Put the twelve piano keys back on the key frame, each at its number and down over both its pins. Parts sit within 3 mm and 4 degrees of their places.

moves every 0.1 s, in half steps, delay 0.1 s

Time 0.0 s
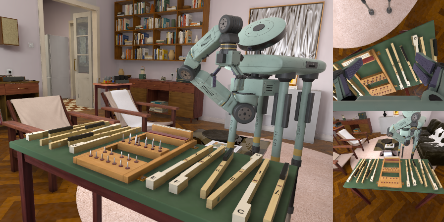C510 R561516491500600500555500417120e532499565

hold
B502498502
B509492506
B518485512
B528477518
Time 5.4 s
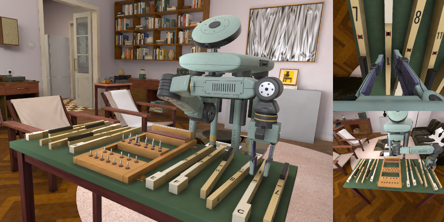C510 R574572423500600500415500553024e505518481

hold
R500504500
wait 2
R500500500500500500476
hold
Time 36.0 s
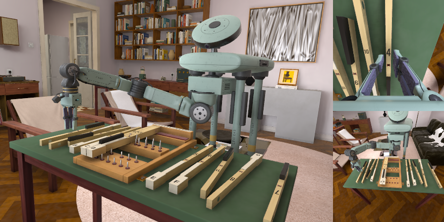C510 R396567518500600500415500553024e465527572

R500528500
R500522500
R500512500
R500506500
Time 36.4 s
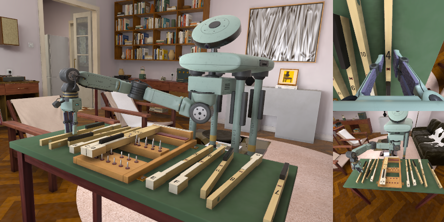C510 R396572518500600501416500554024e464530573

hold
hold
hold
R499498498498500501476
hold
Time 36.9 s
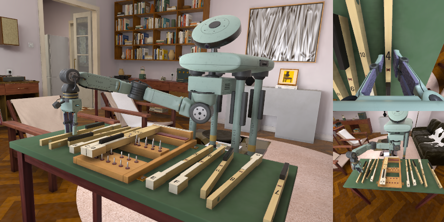C510 R396572518500600500416500554024e464530574

R500500500
hold
hold
hold
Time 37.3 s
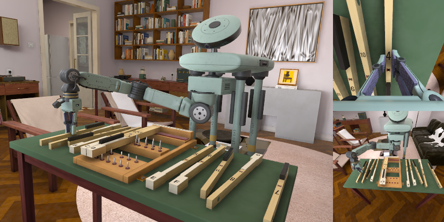C510 R396572518500600500416500554014e464530574

hold
hold
R500498500
R500494500
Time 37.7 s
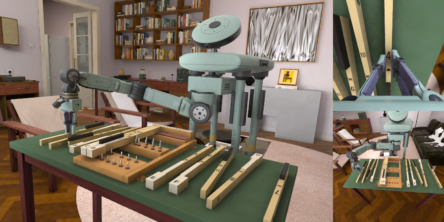C510 R396572518500600500416500554014e464530574

R500478500
R502456499
R506434498
R511420497
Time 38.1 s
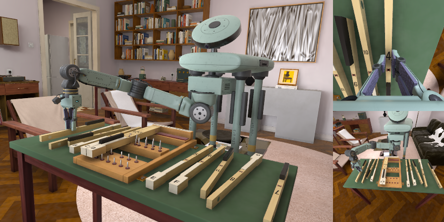C510 R396564518500600500416500554014e465526572

R524420491500496500500
R543430485500486500500
R561454480500468500500
R574474476500448500500
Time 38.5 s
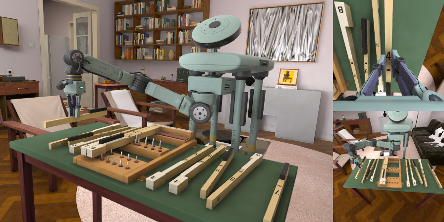C510 R404550515499600500410500544014e468519573

R580490474500428500500
R581498471499412498500
R585500470499400498500e507502525
R585500470499396498500e508498520
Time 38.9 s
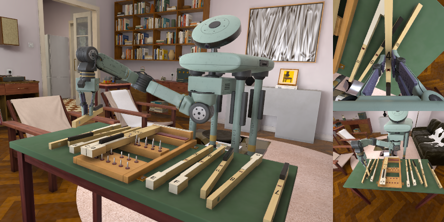C510 R419548510499600500400499495014e469519578

R583500471498398499500e505502517
R585500470497396497500e504502513
R583502471499396496500e507494508
R582500473499398498500
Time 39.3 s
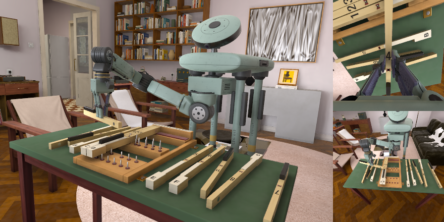C510 R436549504500600499428499430014e471519582

R585500470499396498500e499500496
R585500470499398496500e500492494
R585500470501398496500e493500485
R585498470499398498500e495496483
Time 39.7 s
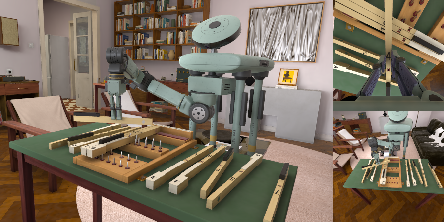C510 R454549498502600500495500400014e471518582

R581500471499400498500e496494480
R582500473499400498500e489504472
R574504476501410498500e487506471
R558510478501426498500e496494478
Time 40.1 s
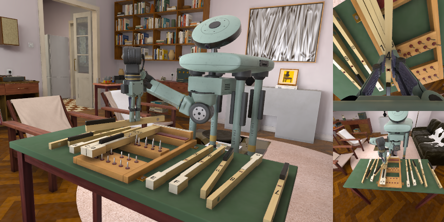C510 R472549492502600502567500426014e469518576

R542514485501448498500e500492485
R523512493499472498500
R510506497499488498500
R502502499500496500500
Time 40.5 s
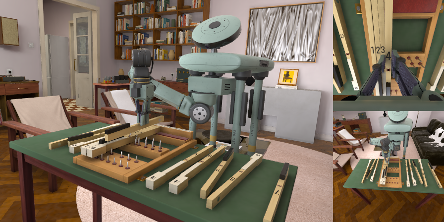C510 R478551490503600503584499445014e468518574

hold
hold
R500506500
R500512500
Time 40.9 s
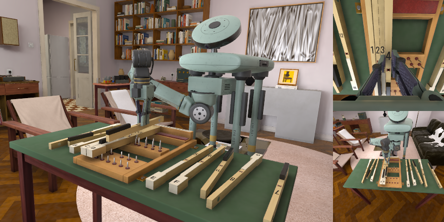C510 R478551490502600503584500446014e468518574

R499516502
R497516503
R497514503
R498512501
